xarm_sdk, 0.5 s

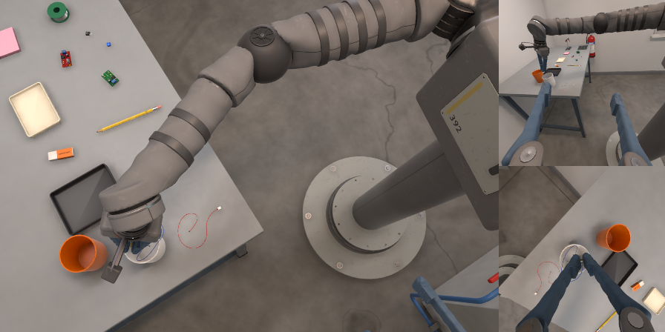R 765 -75 145, 31 7 -95, 86 -44 24, 4. L 358 207 280, 36 -88 -32, -92 -28 -27, 124. Camera 563 75 1000, -9 -25 -96, -93 35 0
right.set_servo_cartesian([764.9, -74.9, 145.1, 165.6, -11.5, 65.7])
right.set_gripper_position(29)
left.set_servo_cartesian([357.7, 207.4, 280.4, -139.5, -65.3, -111.2])
left.set_gripper_position(850)

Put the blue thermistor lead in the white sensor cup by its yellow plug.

right.set_servo_cartesian([763.7, -78.5, 81.8, 169.4, -8.1, 65.0])
right.set_gripper_position(0)
